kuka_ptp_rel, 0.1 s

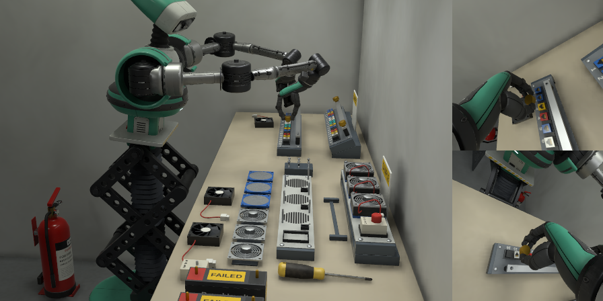R joints 97 -7 -86 33 121 -109 -113, 496 57 996, 0 1 -100, -94 35 0, 16, tips 15 29 124, 24 61 126, 6 61 125, -10 42 56, -22 42 51. L joints 107 60 -105 94 69 -110 132, 495 410 974, 0 -1 -100, 21 -98 1, 17, tips 15 -29 124, 24 -60 125, 7 -62 125, -10 -43 56, -22 -42 51. Torso joints 258. Base. Camera 515 -1932 1509, -12 94 -31, 99 12 -1

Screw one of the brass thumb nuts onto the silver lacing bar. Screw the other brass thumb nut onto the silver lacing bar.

R: PTP_REL {A1 0.01, A2 -0.18, A3 -0.02, A4 -0.28, A5 -0.02, A6 -0.05, A7 -0.09}
R: GRIP(1.9)
L: PTP_REL {A1 -0.02, A2 0.01, A3 -0.01, A4 -0.06, A5 -0.01, A6 0.06, A7 -0.06}
L: GRIP(1.9)
SET_base({forward 10.6, left -0.9, turn_left -0.02})
